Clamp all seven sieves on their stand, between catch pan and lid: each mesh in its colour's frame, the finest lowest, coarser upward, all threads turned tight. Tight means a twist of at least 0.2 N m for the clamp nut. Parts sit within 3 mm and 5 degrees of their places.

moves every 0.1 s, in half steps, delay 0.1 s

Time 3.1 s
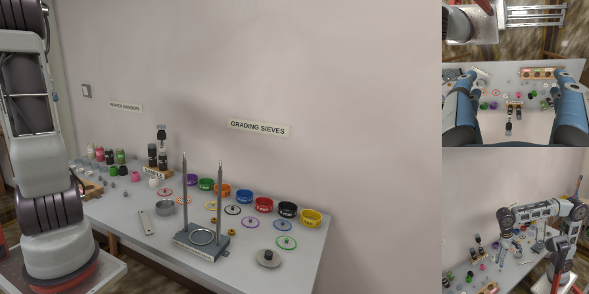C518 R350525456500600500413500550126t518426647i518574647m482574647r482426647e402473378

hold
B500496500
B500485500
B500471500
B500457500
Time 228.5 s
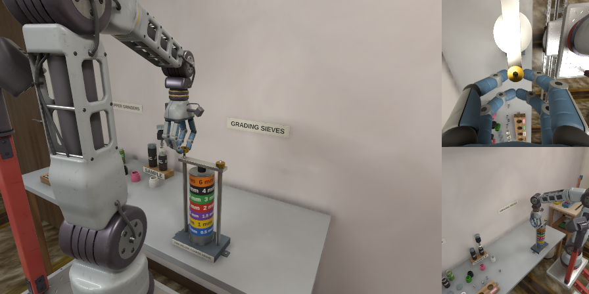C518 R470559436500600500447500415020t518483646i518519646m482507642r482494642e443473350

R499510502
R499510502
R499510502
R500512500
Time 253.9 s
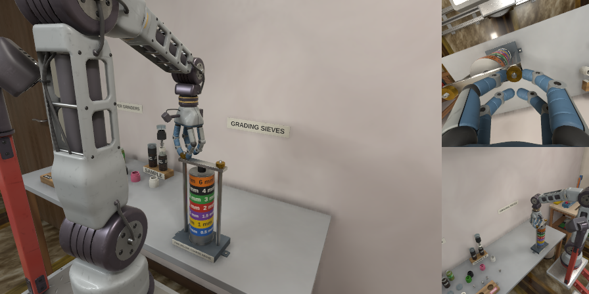C518 R478563437500600500438500579021t518480647i518518647m482511644r482490644e444473354

R502500480498620499500t501506498i500496499
R499500481500620500500t501507498i500494498m500499500r500500499
R495498481500620500500t501508498i499492498m500498499r500502499
R491500483500618500500t500508497i499492497m500497499r500503499
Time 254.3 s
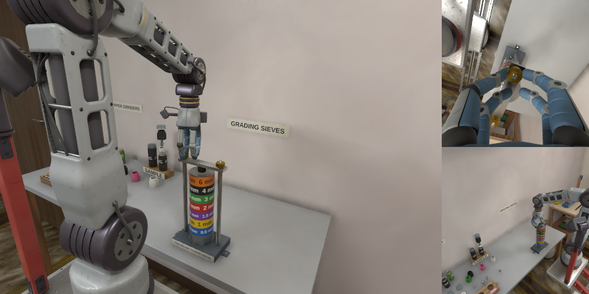C518 R479563433500600500521500598022t518480647i518518647m482513645r482487645e443473351

R487500486500618500500i499491497
R485500489500620500500t500506498i499492497m500501500r500499500
R483498490500620500500i499493497
R481498493500618500500i499493498
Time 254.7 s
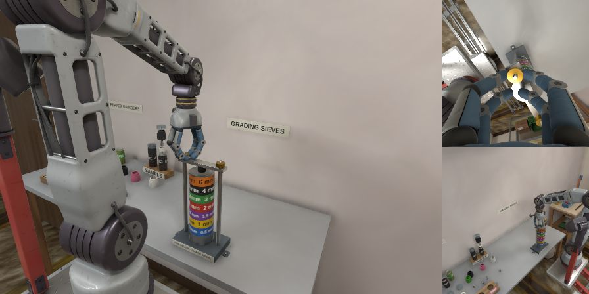C518 R476563430500600500588500547022t518481647i518519647m482512645r482488644e441473348

R480500498500618500500t501506498i499491497m500499500r500501500
R480500502500620500500t501507498i499488496m500497499r500503499
R483498506500620500500i499488496
R483500509500618500500t500506498i499489497r500501500
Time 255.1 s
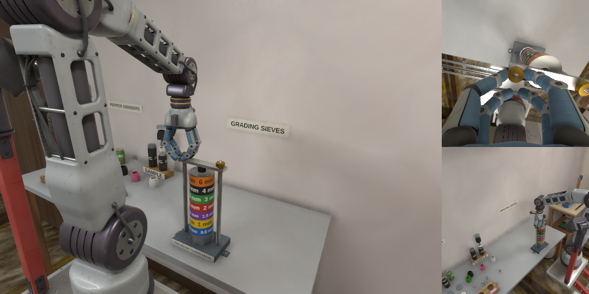C518 R472563430500600500593500463021t519482647i518520647m482511644r482489644e441473346

R486500513500618500500t500504498i499491497m500502500r500498500
R488498516500620500500t500503499i499492498m500504501r500496501
R492500518500620500500t500503499i499494498m500505501r500495501
R495500516500610500500t500505498i499490497m500501500r500499500
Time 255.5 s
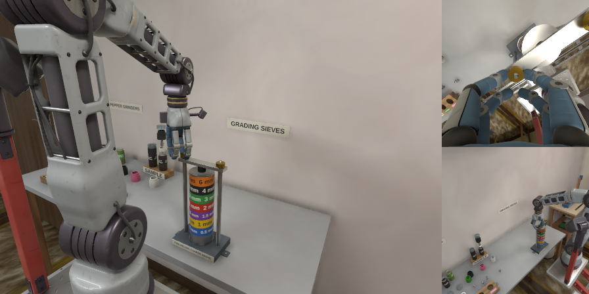C518 R470563433500600500532500405022t519482647i518520647m482513644r482487644e442473347

R498500511500570500500t500507498i499486496m500495499r500505499
R498500503500528500500t500510496i499483494m500492497r500508497
Ri499483494m500492497r500508497
Rt500509497i499486495m500498499r500503499
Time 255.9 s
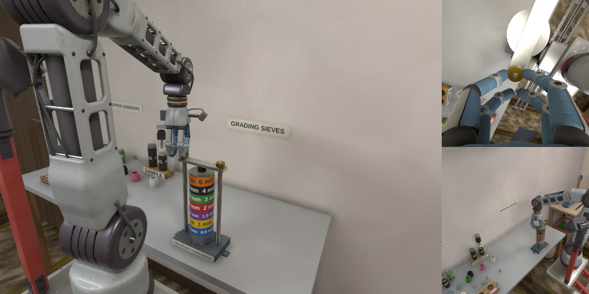C518 R470563434500600500490500400021t519482647i518519647m482508643r482492643e442473349

Rt500506498i499491497m500501501r500499501
Rt500502499i500497499
Rt500499500i500501500m500501500r500499500
R500500500500498500500r500499500
R500500500500496500500t500499500m500502500r500498500
R501500498500488500500t500499500i500501500r500498500
R500500496500472500500t500497500i500503500m500504500r500496500
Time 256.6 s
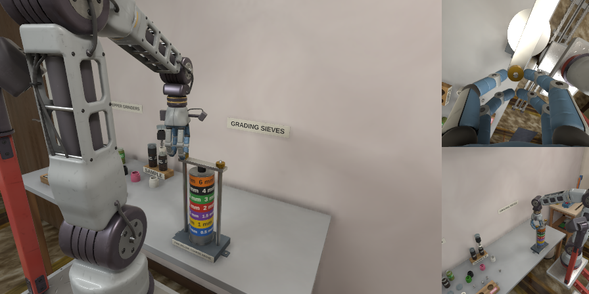C518 R469563434500600500492500400025t519480647i518521647m482509643r482491643e442473349

R502500489500436500500t500497500i500504500m500504500r500496500
R502500485500402500500i500502500m500506501r500494501
R507500483500386500500m500507502r500492502
R511500485500382500500m500508503r500492503
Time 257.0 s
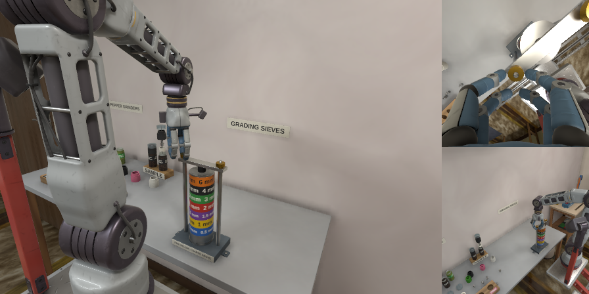C518 R470563432500600500544500410031t519477647i518524647m482515643r482486643e442473347

R514500487500380500500i500499500
R515500490500380500500m500504502r500496502
R517500494500382500500i500499499m500503501
R519500499500382500500
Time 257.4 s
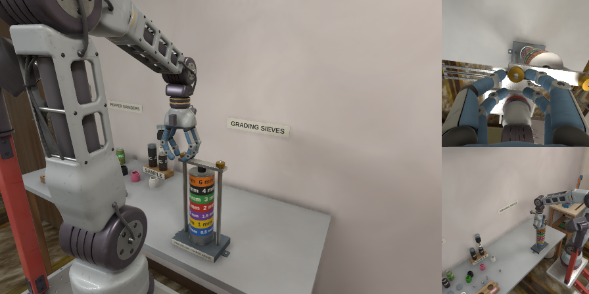C518 R473563430500600500597500475030t519477647i518524647m482522646r482478646e441473345

R519500504500380500500r500499500
R517500507500380500500
R516500509500380500500
R514500512500382500500
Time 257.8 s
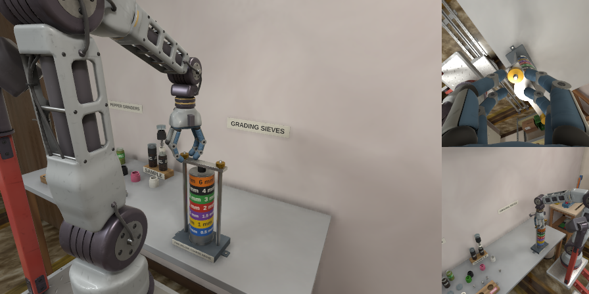C518 R476563430500600500581500558030t519477647i518523646m482523647r482477647e441473347

R510500515500382500500
R506500517500382500500
R503500518500380500500
R499502518500380500500
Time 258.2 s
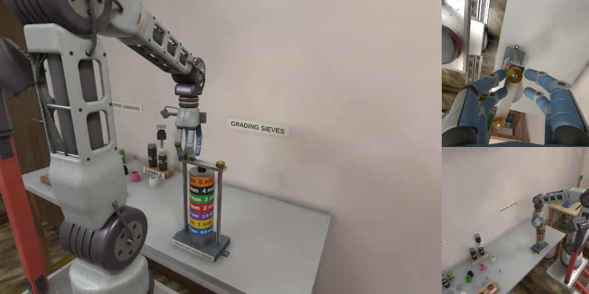C518 R478563434500600500509500600030t519477647i518523646m482523647r482477647e442473351

R494502518500382500500
R491500516500382500500
R488500514500382500500
R484500512500380500500
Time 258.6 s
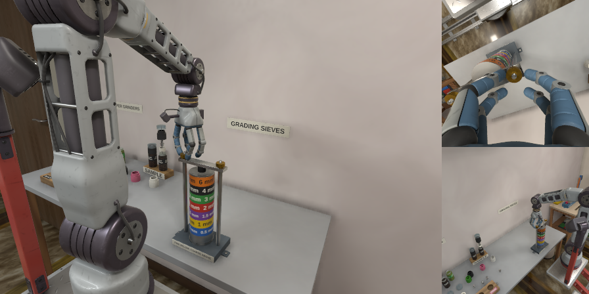C518 R477563437500600500430500571030t519477647i518523646m482523647r482477647e444473354

R482500508500380500500
R482500503500390500500
R491500499500430500500
hold
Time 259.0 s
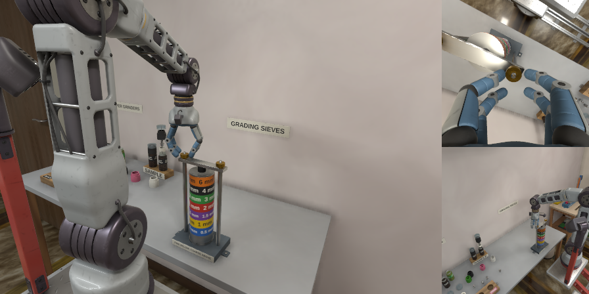C518 R474563439501600500400501498030t519477647i518523646m482523647r482477647e444473354

R500500500499496502500
hold
R500500500500500500500
R500500500t500502500i500499500m500498500r500502500
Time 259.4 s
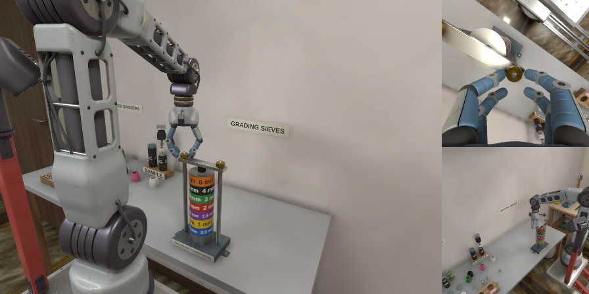C518 R474563438500600500400500493030t519477647i518523646m482523647r482477647e444473354

Rt500505500i500495500m500495500r500505500
Rt500505500i500492500m500492500r500505500
R500500500500504500500t499500500i500495500m500495500r500505500
R500500500500508500500i500501500m500495500r500505500
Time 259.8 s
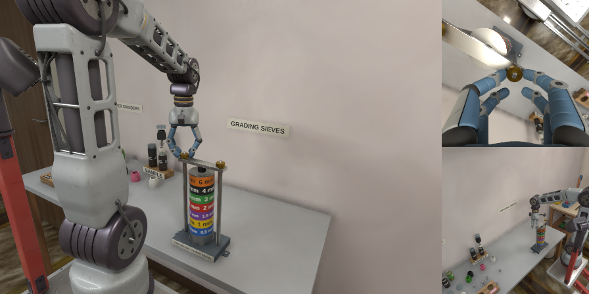C518 R474563439500600500400500493024t519479647i518519647m482517647r482482647e444473354

R503500499500526500500t500500499i500501500m500496500r500505500
R507500500500548500500t500515495i500482493m500484493r500516493
R513500498500578500500t500527488i500465482m500469482r500530482
R515500495500604500500t500535481i500456471m500462472r500537472
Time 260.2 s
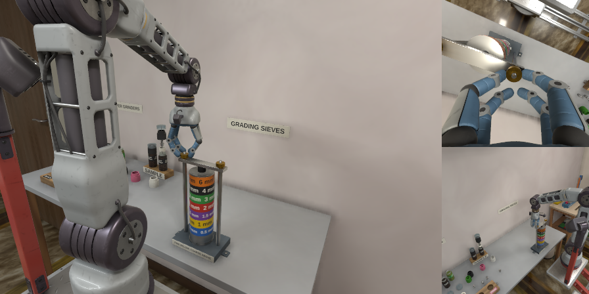C518 R475563438500600500402500519021t518480647i518517646m482506643r482493643e444473354

R515500490500616500500t500529486i500463479m500475484r500525484
R512500486500620500500t501522491i500472486m500483491r500516492
R509500484500620500500t501524489i500468483m500480489r500519489
R506500482500620500500t501527487i500464480m500476486r500524486
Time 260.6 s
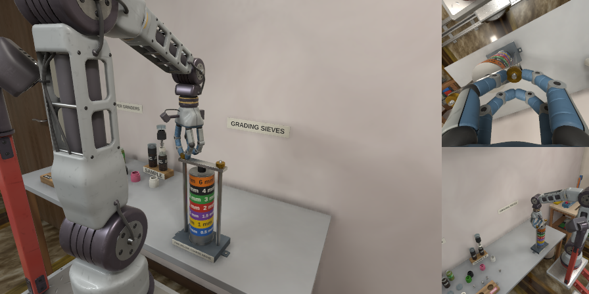C518 R478563436500600500449500586019t518481646i518516646m482505642r482494642e444473354

R501498482500620500500t500530484i500461476m500473481r500527482
R498498480500620500500t500533482i500458472m500470478r500531478
R492500482500618500500
R488498484499614502500i500457472r500530479
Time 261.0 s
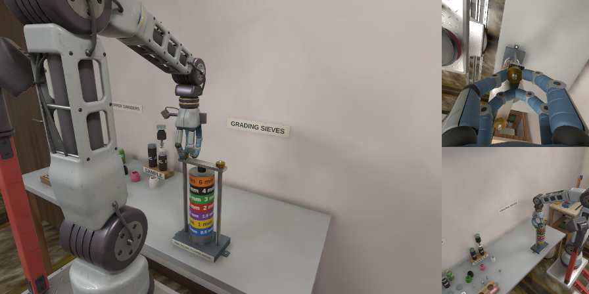C518 R478563433500600501533499595019t518482646i518516646m482504642r482495642e442473351

R490498490499588502500
R492498493500558500500
R491498495500542500500
R490498497500540500500
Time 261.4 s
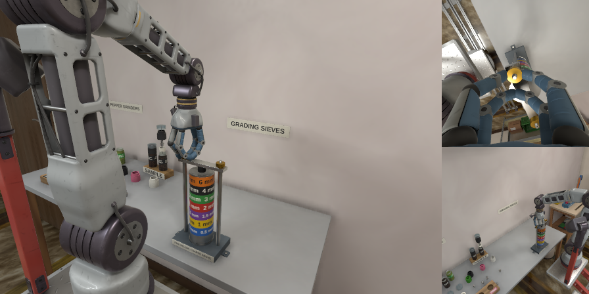C518 R477563430501600500579499561019t518482646i518517646m482504642r482495642e441473348

R492498498500538500500
R492498498500538500500
R492498498499538502500
R491498499499540502500
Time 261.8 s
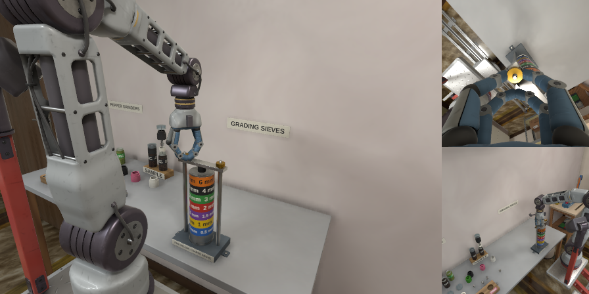C518 R476563430501600500593499536019t518482646i518517646m482504642r482495642e441473347

R491498499500540500500
R491498499502538501500
R491498499502538501500
R490498501500538500500
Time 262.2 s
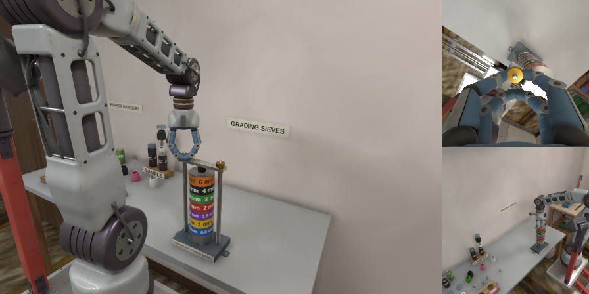C518 R475564429500600500600500508019t518482646i518517646m482504642r482495642e441473346

R490498501500538500500
R490498501500540500500
R492498502500540500500t501530483i499456471
R492498502500538500500
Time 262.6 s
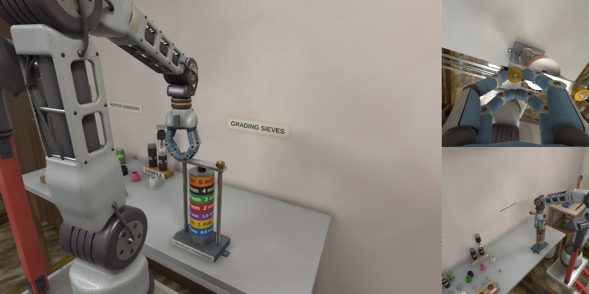C518 R473564429501600500598499478018t518483646i518517646m482504642r482495642e441473346

R491498504502538501500
R491498504502540501500
R491498504500540500500
R491498504500538500500i499456471
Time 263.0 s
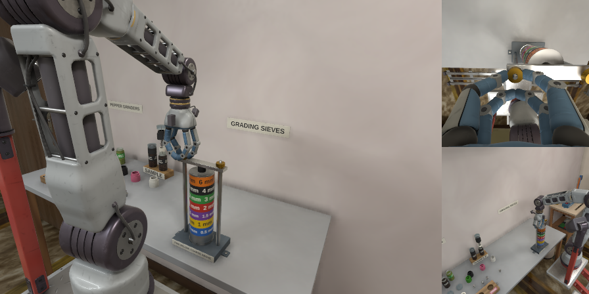C518 R472563430500600500587500452018t518483646i518517646m482504642r482495642e441473346

R491498504502540501500i499456471
R493498505502538501500t501530484i499456471
R494498503500530500500i499456471
R494498503500520500500i498456471
